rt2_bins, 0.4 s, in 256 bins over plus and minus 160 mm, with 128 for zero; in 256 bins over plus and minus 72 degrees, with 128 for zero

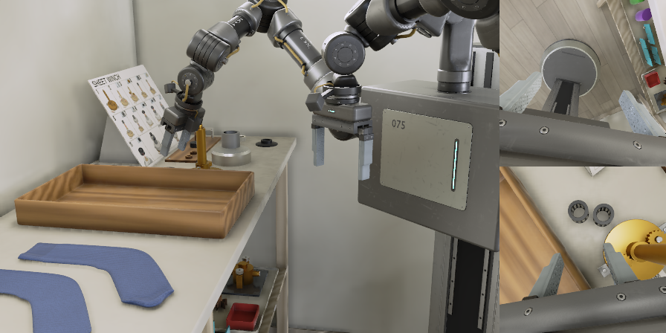R 372 -609 103, 15 -40 -90, -94 -35 0, 57. L 314 -43 169, 0 0 -100, 0 -100 0, 110. Base. Camera 1045 721 468, -55 -79 -27, -82 57 -2

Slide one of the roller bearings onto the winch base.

0 145 117 136 125 127 157 123 128 128 128 128 128 128 0 128 128 128
